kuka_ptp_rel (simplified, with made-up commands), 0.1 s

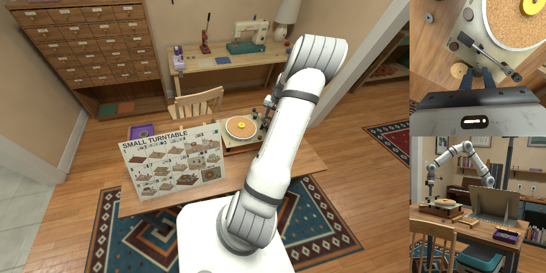R joints 35 38 94 0 49 -169, 534 -331 947, 0 0 -100, 72 70 0, 24. Torso joints 518. Base. Head -11 51. Camera -2 136 1546, 61 -11 -78, -18 -98 0

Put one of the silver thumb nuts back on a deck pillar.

PTP_REL {A1 0.02, A2 0.58, A3 0.13, A4 0.00, A5 -0.69, A6 -0.02}
GRIP(0.0)
